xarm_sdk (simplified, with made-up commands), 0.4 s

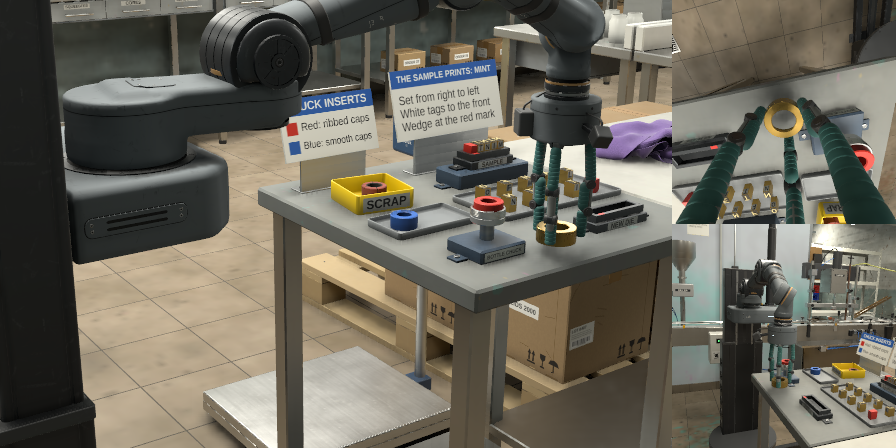R 710 -46 40, 0 0 -100, -86 -52 1, 57. Base. Camera -375 -1072 537, 53 79 -32, 83 -56 0
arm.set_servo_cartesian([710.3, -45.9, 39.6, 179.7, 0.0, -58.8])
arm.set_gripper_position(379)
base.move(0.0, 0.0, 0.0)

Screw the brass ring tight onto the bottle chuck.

arm.set_servo_cartesian([672.0, -19.1, 108.5, 179.7, 0.3, -43.9])
arm.set_gripper_position(321)
base.move(0.0, -0.1, 0.0)
